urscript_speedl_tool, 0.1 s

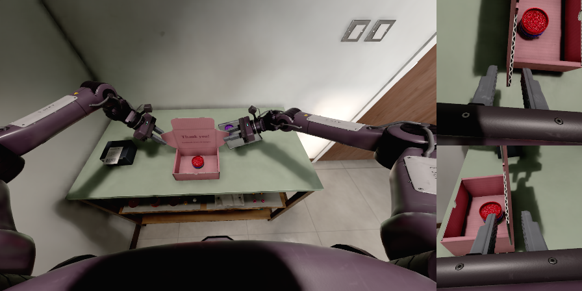R 35 495 439, -92 40 -3, -3 1 100, 30. L -245 507 427, 57 82 2, 4 -1 -100, 30. Base. Head -2 52. Camera 652, 0 79 61, 100 0 0

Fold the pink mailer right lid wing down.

speedl(in_tool([0.000, 0.000, 0.000, 0.00, 0.00, 0.00]), a=5) # right
rq_move(238) # right
speedl(in_tool([0.001, -0.004, 0.001, 0.00, 0.00, 0.00]), a=5) # left
rq_move(250) # left
set_base([0.000, 0.000, 0.00])
set_head([0.00, 0.00])
